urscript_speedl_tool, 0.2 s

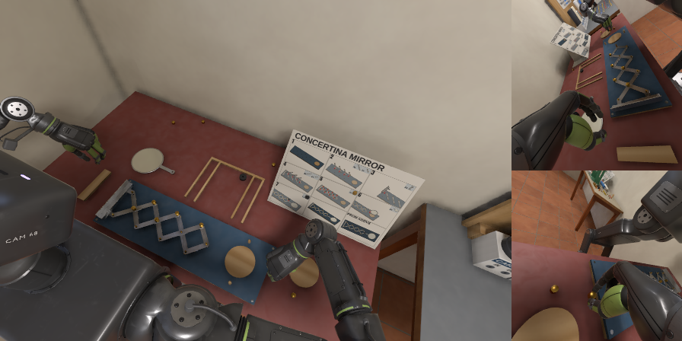R 116 790 131, -3 100 -2, -87 -3 -50, 4, tips 15 32 125, 16 58 125, 6 44 67, -10 41 59, -22 40 54. L -511 678 468, 1 100 0, -100 0 7, 22, tips 15 -29 124, 24 -65 125, 6 -66 125, -10 -40 66, -22 -39 60. Base. Camera 838, 5 84 54, 100 -6 0

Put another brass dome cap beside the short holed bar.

speedl(in_tool([-0.078, 0.088, -0.125, 0.00, 0.00, -0.14]), a=5) # right
rq_move(255) # right
set_thumb([0.000, 0.000, 0.000]) # right
set_index([0.000, 0.000, 0.000]) # right
set_middle([0.000, 0.000, 0.000]) # right
set_ring([0.000, 0.000, 0.000]) # right
set_little([0.000, 0.000, 0.000]) # right
speedl(in_tool([0.000, 0.000, 0.000, 0.00, 0.00, 0.00]), a=5) # left
rq_move(198) # left
set_thumb([0.000, 0.000, 0.000]) # left
set_index([0.000, 0.000, 0.000]) # left
set_middle([0.000, 0.000, 0.000]) # left
set_ring([0.000, 0.000, 0.000]) # left
set_little([0.000, 0.000, 0.000]) # left
set_base([0.000, 0.000, 0.00])
